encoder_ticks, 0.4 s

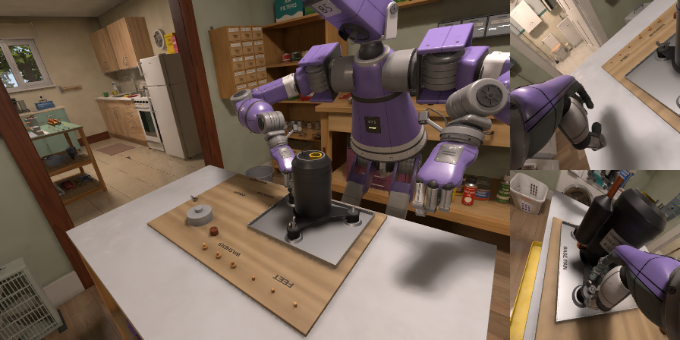R joints 92 61 -81 128 67 -50 8, 410 -101 64, 0 0 -100, 50 87 0, 30, tips 15 24 125, 24 68 126, 7 69 126, -10 41 63. L joints 94 79 -71 131 57 -63 49, 456 259 131, 0 0 -100, -99 15 0, 18, tips 17 -24 106, 17 -70 107, 6 -44 74, -10 -41 66. Torso joints 415. Base. Camera 986 324 454, -64 -65 -40, -67 73 -13
3095,2739,1122,3499,2809,1479,2145,30,15,24,125,24,68,126,7,69,126,-10,41,63,3117,2949,1236,3535,2694,1330,2604,18,17,-24,106,17,-70,107,6,-44,74,-10,-41,66,415,0,0,2048

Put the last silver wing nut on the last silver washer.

3105,2742,1120,3502,2819,1476,2144,29,15,25,125,24,68,126,7,69,126,-10,41,66,3117,2946,1236,3521,2698,1336,2594,17,17,-24,106,18,-69,107,6,-44,74,-10,-41,66,416,0,0,2048
